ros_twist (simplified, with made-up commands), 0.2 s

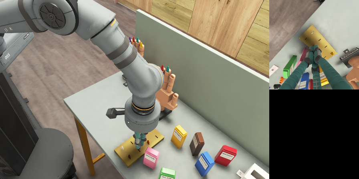R 626 -168 57, 0 0 -100, -73 69 0, 3. Base. Camera 625 -529 682, -5 70 -71, 99 11 4

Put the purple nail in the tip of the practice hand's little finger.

twist: {linear: {x: 0.015, y: 0.099, z: 0.149}, angular: {x: 0.00, y: -0.01, z: 0.00}}
gripper: {position: 0.000}
cmd_vel: {linear: {x: 0.000, y: 0.000}, angular: {z: 0.00}}
